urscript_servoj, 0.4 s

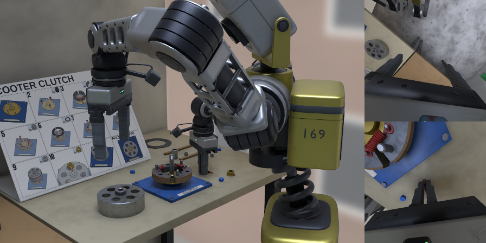R joints 90 89 -120 130 -110 68 7, 274 -344 14, 0 0 -100, 62 -79 0, 8. L joints -13 129 34 123 -50 82 -133, 319 248 297, 0 0 -100, 0 100 0, 110. Torso joints 434. Base. Camera -76 1138 618, 26 -92 -28, -96 -27 -1
servoj([1.5790, 1.5468, -2.0913, 2.2696, -1.9180, 1.1837, 0.1230]) # right
rq_move(236) # right
servoj([-0.2337, 2.2500, 0.5942, 2.1546, -0.8702, 1.4265, -2.3240]) # left
rq_move(0) # left
set_torso([0.434])
set_base([0.000, 0.000, 0.0000])

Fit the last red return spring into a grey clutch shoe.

servoj([1.6185, 1.5786, -2.0328, 2.3097, -1.8590, 1.2668, 0.1070]) # right
rq_move(255) # right
set_base([0.000, 0.000, 0.0001])
